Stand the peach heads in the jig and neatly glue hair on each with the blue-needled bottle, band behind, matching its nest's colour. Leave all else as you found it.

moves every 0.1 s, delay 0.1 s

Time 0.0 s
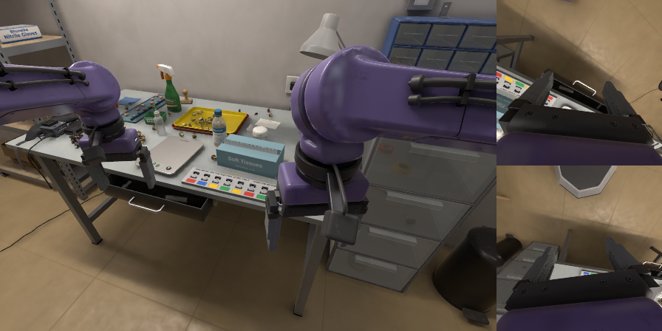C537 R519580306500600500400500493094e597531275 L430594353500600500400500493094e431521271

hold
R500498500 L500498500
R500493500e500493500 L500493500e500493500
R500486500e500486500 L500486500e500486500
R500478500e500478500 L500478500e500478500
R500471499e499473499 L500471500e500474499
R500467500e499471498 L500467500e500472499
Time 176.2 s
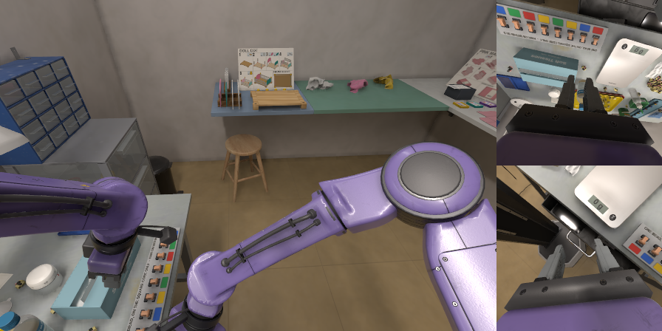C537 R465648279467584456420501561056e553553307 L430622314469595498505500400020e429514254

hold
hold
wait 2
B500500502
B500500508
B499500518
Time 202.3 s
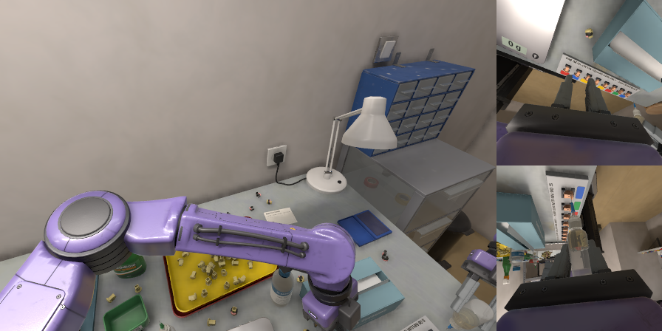C537 R608636300445568451567500425035e631590244 L539638293519596477577500563027e446570303

hold
hold
R496501515504500496500 L488498499
R491502531509500490500 L474495499
R485503553517500481500 L451490500e452492501
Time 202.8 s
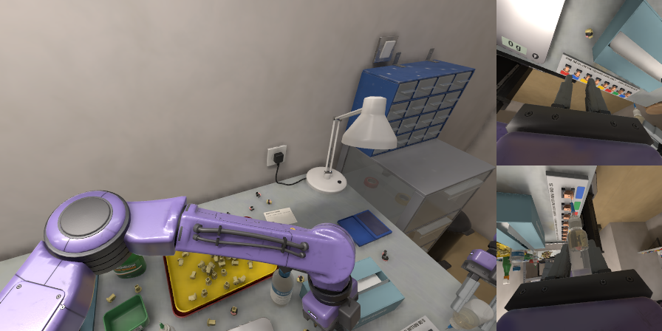C537 R607636301446568451567500425035e631590244 L538638293519596477577500563027e445570303

R482504566523500473500 L432486501e434489497
R483504571529500468500 L419483501e422490491
R486504570531500466500 L414482500e417490483
R489503566533500466500 L413482500e415491474
R492501562533500466500 L413481502500499501500e417495466
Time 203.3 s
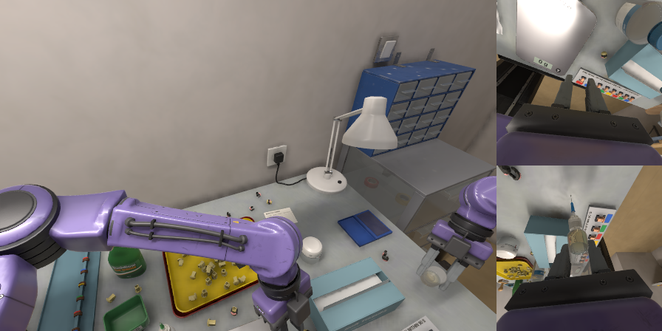C537 R602638323473593474567498426035e630582255 L514633293519595478577499564027e421566301

R493499557533500465500 L414481505499491501500
R495497552533500465500 L415481507499480501500
R497496545532499465500 L417481510499462500500
R500495537531499466500 L419481512499446500500e425503419
R502495524527499471500 L421487515499435500500e432514412
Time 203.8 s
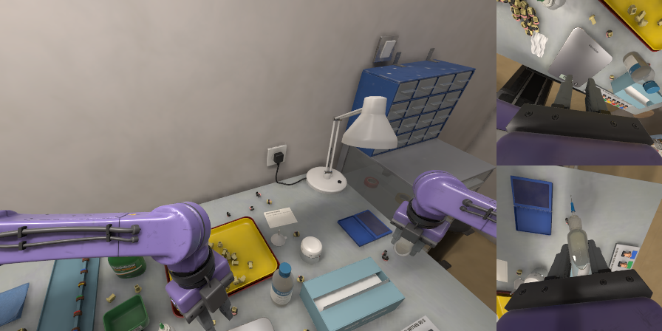C537 R600638345519597515566499425035e628576263 L481626296523595481565499576027e388564284

R503495513522499478500 L421493518499429499500e445525410
R503496505514499487500 L421498521499428499500e457531412
R502498501507500493500 L420499524500427499500e469537418
R501499500 L419504526500427499500
L418511528500426500500
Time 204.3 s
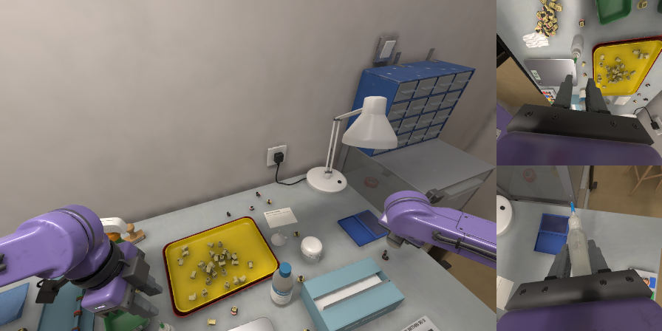C537 R601637352544580540567500426035e627575265 L450622303531595507480500598027e366573250

L417515529500426500500
L416516530501426500500
L415515530501426501500
L414514531502426501500
L414513531501430501500
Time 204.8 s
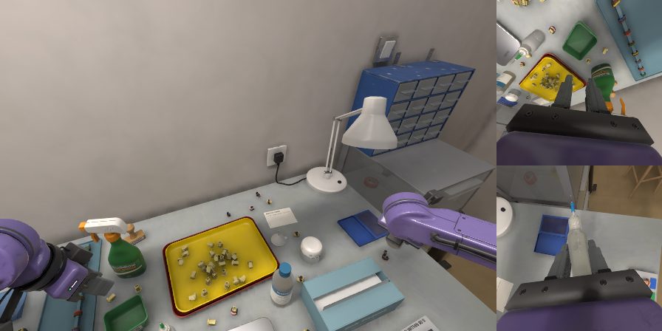C537 R601637352545580540567500425035e627575266 L419627314513594530407501538027e363585230

L417515530502437501500
L434531524501455501500
L453551517
L472571510
L483579506
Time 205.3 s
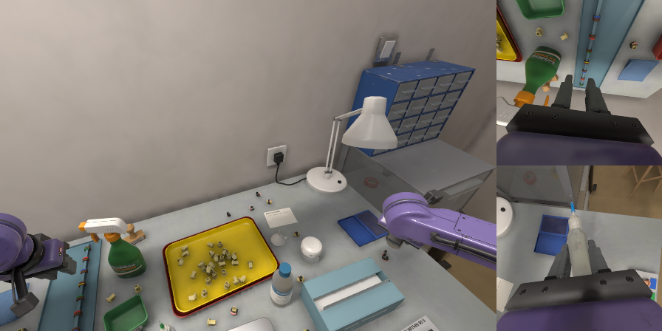C537 R601637352545580540567500425035e627575265 L390636325488594532407501464027e363585230

L490572503
L493557501
L496535501
L498518500
hold
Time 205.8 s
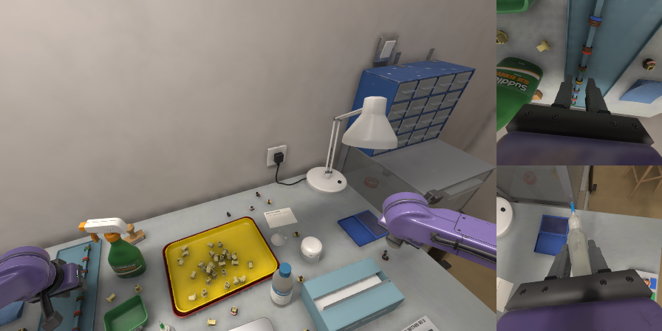C537 R601637352545580540567500425035e627575265 L386661326487594531408500461027e363585235

hold
hold
hold
L499505500
L499509499
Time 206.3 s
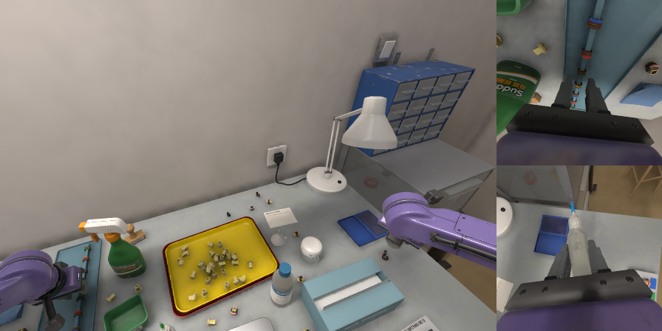C537 R601637352545580540567500425035e627575265 L386663326487594532408500461027e363585235

L499513499
L499513499
L499510500
L500506500
hold
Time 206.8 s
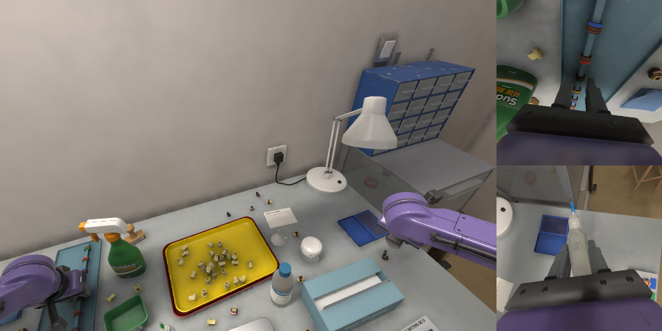C537 R601637352545580540567500425035e627575265 L385667326487594531408500461027e363585236

hold
hold
L500500500500500500486
hold
hold
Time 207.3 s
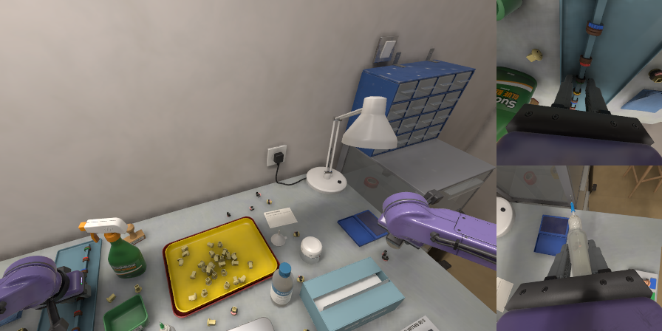C537 R601637352545580540567500425035e627575265 L385668326487594532408500461016e363585237

hold
hold
L500500500500500500496
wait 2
L500496500
L500491500
L500484500
L500479499
L501473499500501500500
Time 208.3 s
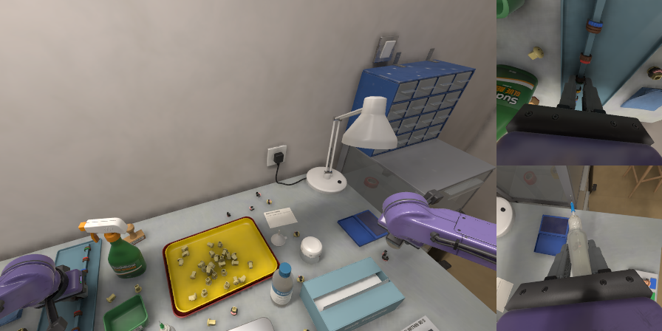C537 R601637352545580540567500425035e627575265 L385666326487594532408500461017e363585236

L502465499500502500500
L505450499500504500500
L507434499500507500500
L514429496500513500500
L522434493500521500500
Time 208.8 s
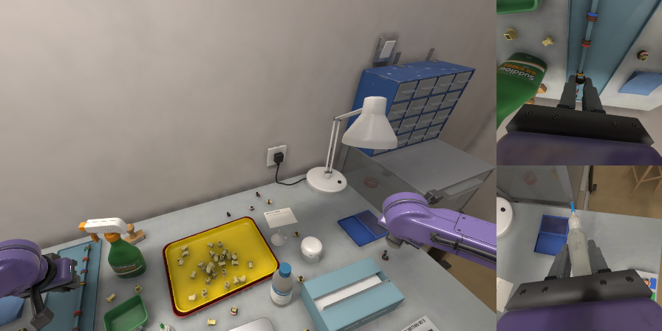C537 R601637352545580540567499425035e627575265 L386650326488594532407500465017e363586231

L539454488500537500500
L556475484499551500500
L572490480499556500500
L582497479500554500500
L587499484500543499500
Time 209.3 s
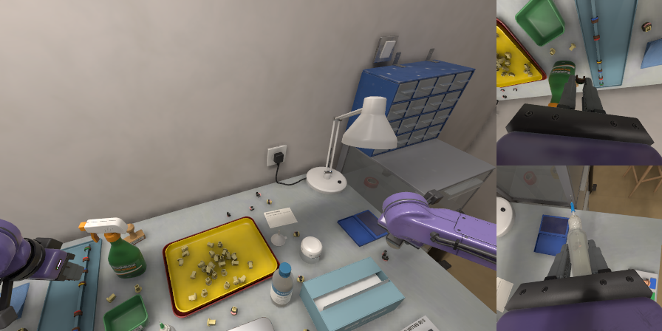C537 R601637352545580540567499425035e627575266 L402633322504594534401499512017e363587228

L587499492500530499500
L578498511500503499500e507464568
L564498529500477499500e518455583
L544499544500453499500e528454587
L525499551501439499500e537457582
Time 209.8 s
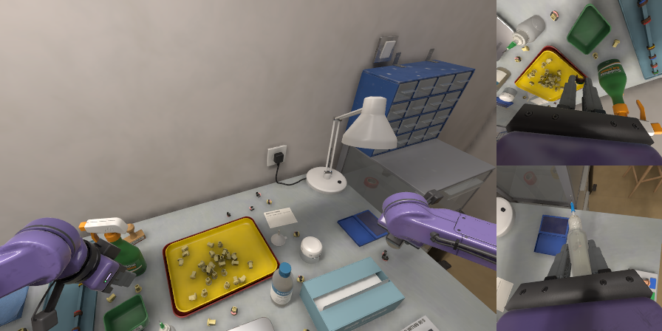C537 R601637352545580540567500425035e627575266 L432632321513594531409499541017e365577246

L508499553502431500500
L498498552502428500500
L492499550502428500500e552467556
L489499549502428500500e556472551
L486499550501428501500e558480547
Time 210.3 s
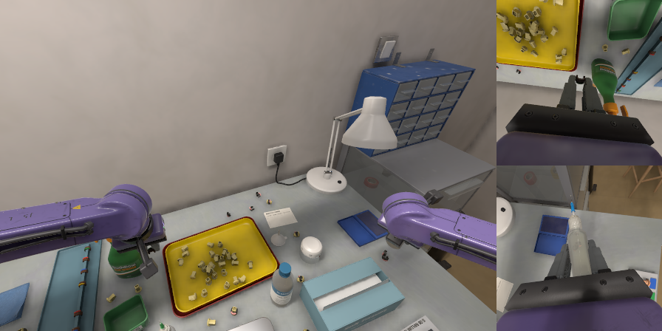C537 R601637352545580540567500425035e627575266 L437632340485594530410500456017e381560274

L485500551501429501500e561488545
L485511551501434501500e559502543
L487524547502442501500e555516540
L489533537502456501500
L493535526502469500500
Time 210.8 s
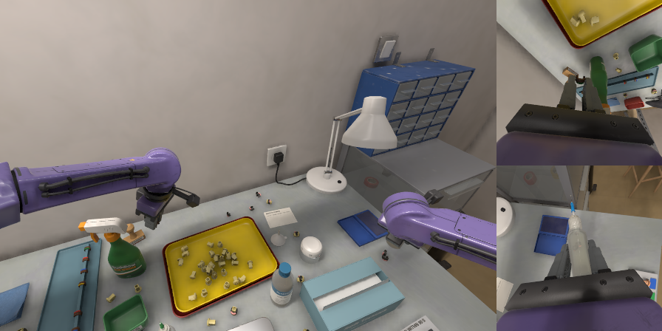C537 R601637352545580540567500425035e627575265 L432634360466594505482499402017e403557292

L495526515
L498515506501492500500
hold
hold
hold
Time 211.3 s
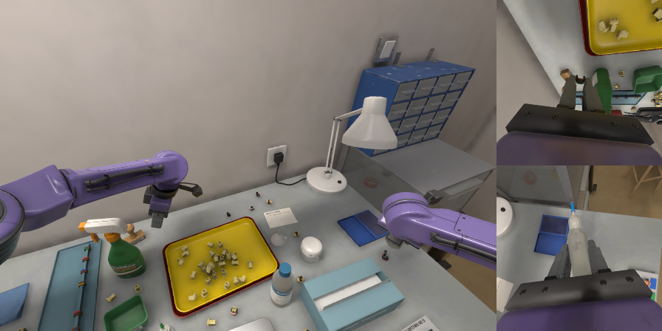C537 R601637352545580540567500425035e627575265 L430643366465594497509500400017e412564298

hold
L499500500 B500500498
B498500493
B496500484
B494500474
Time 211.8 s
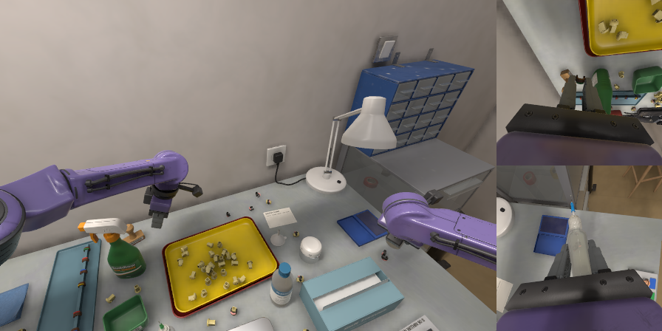C537 R601637352545580540567499425035e627575265 L430644366465594497509500400017e412564298

L502499500 B493500465
R502500499 B491500457
B489501449
B487501442
R501499498 L501499499 B486501435
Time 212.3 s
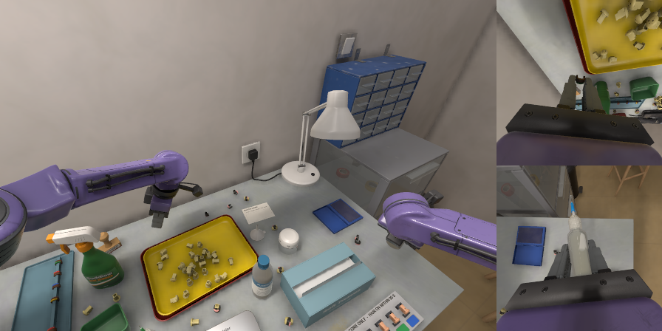C537 R601637352545580540567499425035e627575265 L430644367465594497509500400017e413564298

B484501430
L501499500 B483501424
B482501420
R501499499 B482501416
B481502413
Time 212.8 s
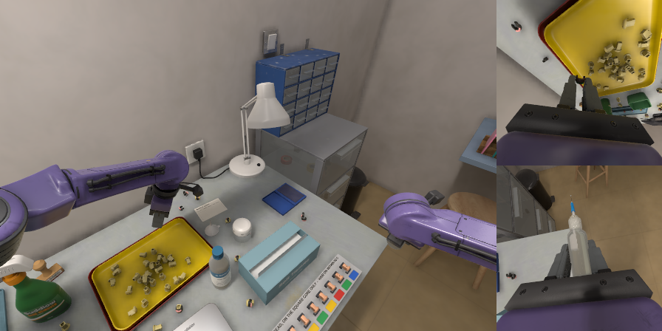C537 R601637351545580540567500425035e627575265 L430644367465594497509500400017e413564298

B480502411
L501500499 B480502410
B480502411
R499499499 B480502411
B480502413
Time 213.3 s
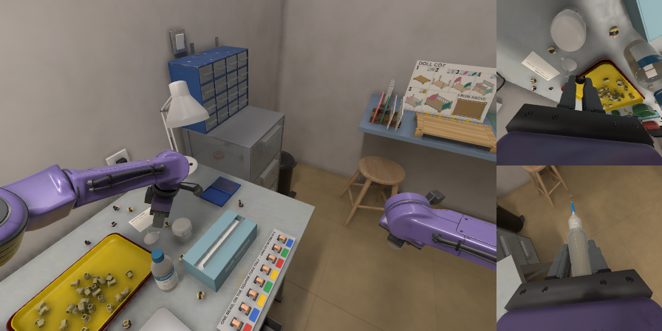C537 R601637351545580540567500425035e627575265 L430644367465594497509500400017e413564299

B481502416
B482502420
L499500500 B484501425
B485501430
L498500500 B486501435
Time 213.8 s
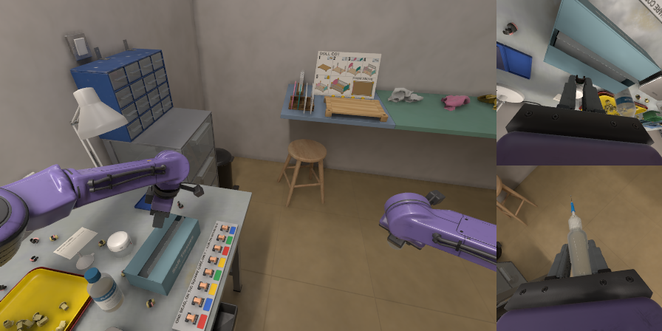C537 R601637351545580540567500425035e627576265 L430643367465594497509500400017e413564299

R499500501 B486501440
B488501448
B490501456
R498500501 B493501465
L498501500 B494501473
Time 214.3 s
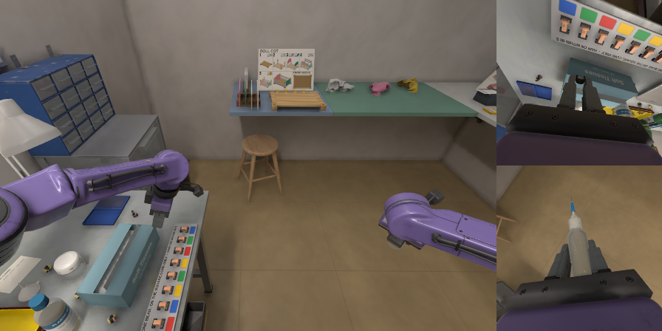C537 R601637352545580540567500425035e627575265 L430643367465594497509500400017e412564299

R498500501 L498501500 B496501482
B498501491
R498499500 L498500499
hold
hold
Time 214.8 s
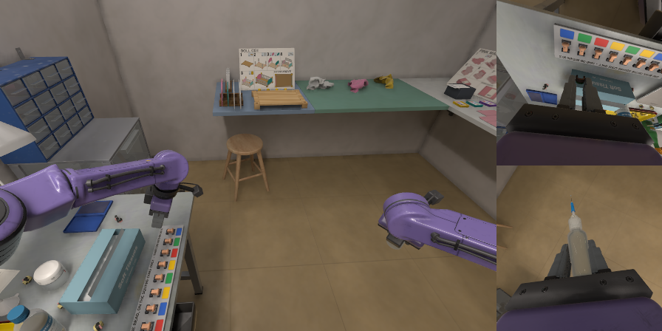C537 R601637352545580540567500425035e627575266 L430643367465594497509500400017e412564299

hold
hold
L501516500 B500500500
L502533501
L503549501e507526508
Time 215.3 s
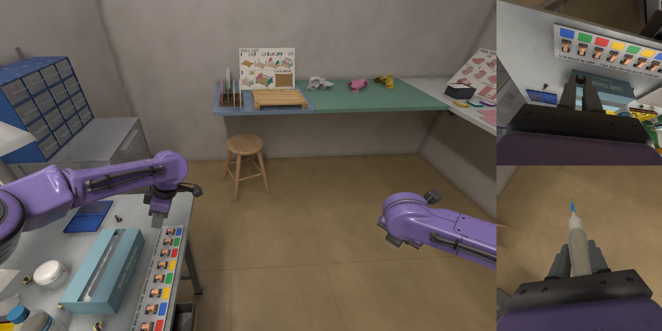C537 R600637352545580540567500425035e627575266 L430644367465594497509500400017e412564298

L504551501500501499500e507528508
L503538501e504522505
L502521500e502513503
hold
hold
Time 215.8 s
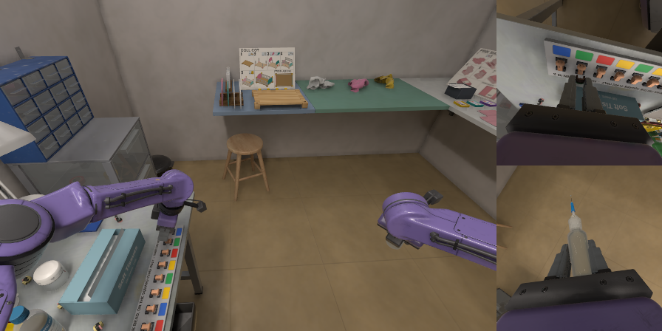C537 R600637352545580540567499425035e627575265 L431660367466594497509500400017e415573301

hold
L500505500500500501500
L499508500
L499511499
L500510500
